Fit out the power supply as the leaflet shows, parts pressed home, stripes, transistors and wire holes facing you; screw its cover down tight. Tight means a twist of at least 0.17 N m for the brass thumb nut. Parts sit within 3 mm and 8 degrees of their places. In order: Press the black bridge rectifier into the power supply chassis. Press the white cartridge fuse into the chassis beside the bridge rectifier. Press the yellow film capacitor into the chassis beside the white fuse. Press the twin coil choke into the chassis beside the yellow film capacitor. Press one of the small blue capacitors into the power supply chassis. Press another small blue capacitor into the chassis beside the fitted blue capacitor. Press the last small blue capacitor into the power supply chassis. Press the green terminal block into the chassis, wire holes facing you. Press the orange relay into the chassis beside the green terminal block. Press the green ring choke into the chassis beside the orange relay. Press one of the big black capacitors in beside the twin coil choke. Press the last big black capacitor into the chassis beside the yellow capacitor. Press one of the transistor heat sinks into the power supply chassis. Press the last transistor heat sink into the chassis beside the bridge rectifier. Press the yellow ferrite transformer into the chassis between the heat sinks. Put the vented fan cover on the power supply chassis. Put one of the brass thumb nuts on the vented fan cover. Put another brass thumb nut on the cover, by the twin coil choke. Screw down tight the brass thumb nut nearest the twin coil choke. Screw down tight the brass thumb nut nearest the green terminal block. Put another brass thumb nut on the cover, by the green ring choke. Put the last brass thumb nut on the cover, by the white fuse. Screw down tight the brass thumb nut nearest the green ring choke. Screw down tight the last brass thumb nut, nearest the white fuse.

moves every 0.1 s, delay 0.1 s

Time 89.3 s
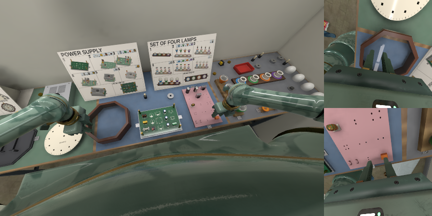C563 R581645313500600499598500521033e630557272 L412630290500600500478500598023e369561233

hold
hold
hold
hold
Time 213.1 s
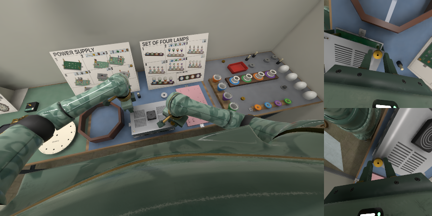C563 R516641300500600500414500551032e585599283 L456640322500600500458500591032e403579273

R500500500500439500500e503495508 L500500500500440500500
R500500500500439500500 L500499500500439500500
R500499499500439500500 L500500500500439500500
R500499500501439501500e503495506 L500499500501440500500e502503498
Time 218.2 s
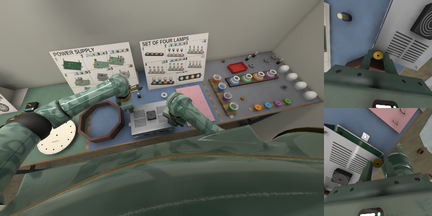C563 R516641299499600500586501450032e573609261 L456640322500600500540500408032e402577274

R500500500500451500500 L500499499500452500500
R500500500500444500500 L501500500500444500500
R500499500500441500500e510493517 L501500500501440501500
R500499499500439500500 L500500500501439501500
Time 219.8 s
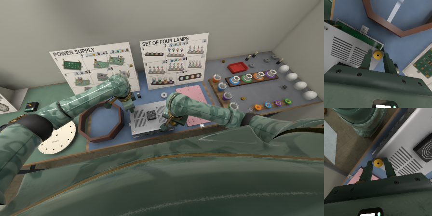C563 R516641300500600500405500532033e585597284 L456640322500600500443500582032e402578273

R500499499501440500500 L500500500500440500500
R500499500501440501500e503495507 L500499500501440500500e501504498
R500499500500439500500 L500499499501439500500
R500500499500439500500 L501500499501439500500
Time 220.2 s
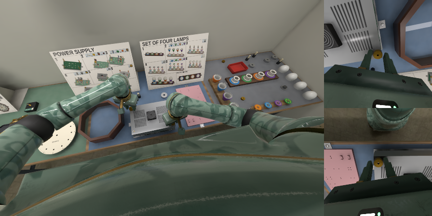C563 R516641300500600500415500448033e586595287 L456640322500600500400500510032e403579273

R500500500500439500500e502495506 L500500500500439500500
R500500500500441500500 L500500500500441500500
R500499500500447500500 L500499500501447500500
R500499500500457500482 L500499499501457500482
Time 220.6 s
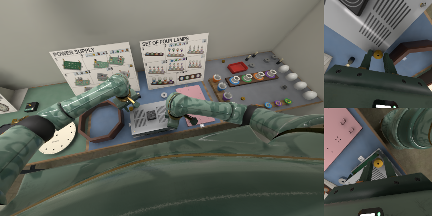C563 R516641300500600500484500401033e587593290 L456640322500600500428500431032e403580273

R500499500500475500500 L500499499500475500500
R500500500500496500500e501502497 L500500500500496500500
R500500500500516500500e500504494 L500500500500516500500
R500500500500533500500 L500500500500532500500
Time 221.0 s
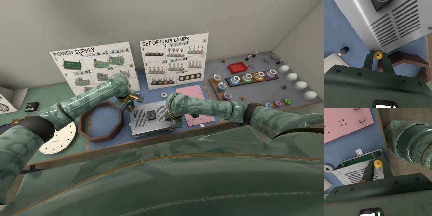C563 R516641300500600500510500401024e587592292 L456640322500600500448500414024e403580273

R500500500500547500500 L500500500500547500500
R500500500500556500500e499505493 L500500500499556500500
R500500500500560500500 L500500500499560500500
R500500500500560500500 L500500500499560500500
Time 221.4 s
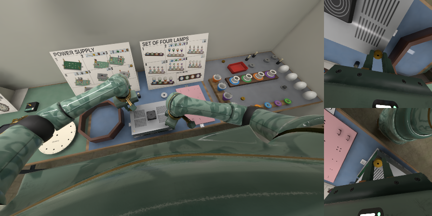C563 R516641300500600500443500418024e587594290 L456640322500600500405500468024e403579273

R501500500500560500500e499507492 L500500500499560500500
R501500500500561500500 L500500500499562500500
R501500500500561500500e498507490 L500500500500561500500
R501500501500561500500 L500500500500561500500
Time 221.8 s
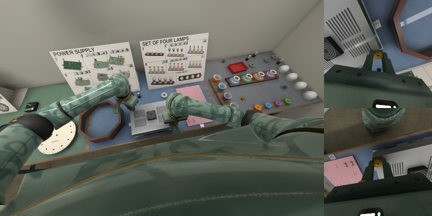C563 R516641299500600500400500490024e586596287 L456640322500600500415500553024e403578274

R501500501500561500500 L500500500500561500500
R501500501500562500500e498506490 L500500500499561500500e501502499
R501500500500562500500 L500500500499561500500
R501500500500562500500e497507488 L500500500499561500500
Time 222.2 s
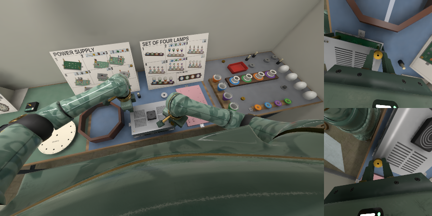C563 R515641299500600500430500571024e585598283 L456640322500600500486500599024e403578274

R502500500500560500500 L500500500499561500500
R502501500500561500500e496507488 L500500500499562500500
R502501500499562500500 L500500500499562500500
R502501500499561500500e494508486 L500500500500561500500
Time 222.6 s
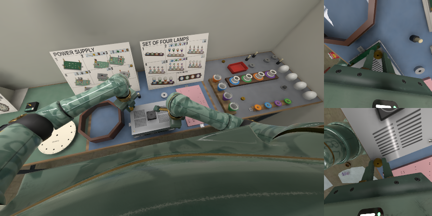C563 R515641300500600500509500600024e583601279 L456640322500600500567500574024e403578274

R502501500499561500500 L500500500499561500500
R501501500500561500500e492508485 L500500500499561500500
R501501500500561500500 L500500500500561500500
R501501500499562500500e490508483 L500500500500561500500
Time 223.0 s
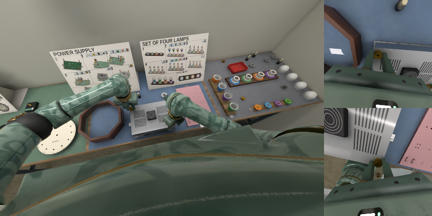C563 R515641300499600500583500556024e581604273 L456640322500600500600500496024e402577274

R501501500499562500500 L500500500500561500500
R502501500499560500500e487508479 L500500500499560500500
R502501500500554500500 L500500500499554500500
R502501500500545500500 L500500500499545500500
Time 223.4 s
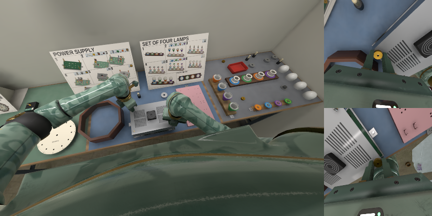C563 R515641300499600500596500473024e576607266 L456640322500600500562500421024e402577274

R502501500500526500500 L500500500500527500500
R502501500500510500500
hold
hold
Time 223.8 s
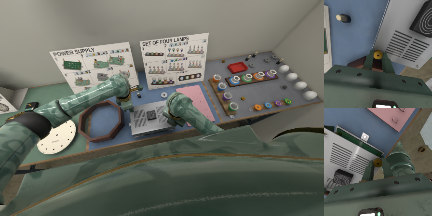C563 R515641300499600500583501444024e572609261 L456640322500600501533501406024e402577275

R500500500500500500500
hold
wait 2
R501500500500497500510 L500500500500498500510
R502501500500492499509 L500500500500494500508
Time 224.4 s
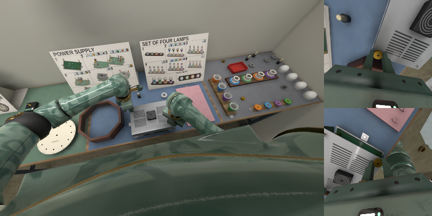C563 R515641300499600500582501443024e572609261 L456640322500600500533501406024e402577274

R501501500500479499500 L500500500500480500500
R500500499500465500500 L501500500500465500500
R500499499500453501500 L501499500500452500500
R500499500500445501500 L501499500501445500500
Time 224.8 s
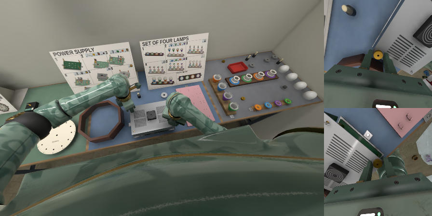C563 R516641300500600500595500469033e575608264 L456640322500600500558500418032e402577274

R500499500500440500500 L500499500501440500500
R500500500500440500500e509493516 L500500499500440500500
R500500500500440500500 L500500499500440500500
R500500500500440500500 L500500499501440500500
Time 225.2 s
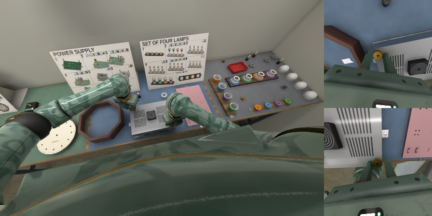C563 R516641299500600500587500549033e580604272 L456640322500600500599500487032e402577274

R500499500501439500500e507493512 L500500500501439501500
R500499500500439500500 L500500500500439501500
R500499499500440500500 L500500500500441500500
R500500499500440500500e505494509 L500499500501440500500e501504498
